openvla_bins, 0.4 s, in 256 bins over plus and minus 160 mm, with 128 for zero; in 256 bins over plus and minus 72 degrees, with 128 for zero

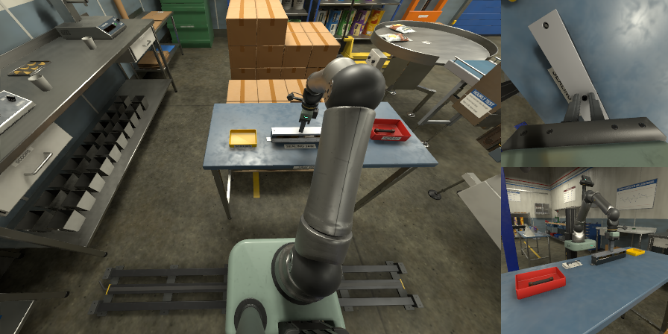R 251 -190 818, 0 58 82, 34 -77 54, 16. Base. Camera 633, 0 -58 -81

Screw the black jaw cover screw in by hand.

128 128 128 128 76 55 38 128 128 128
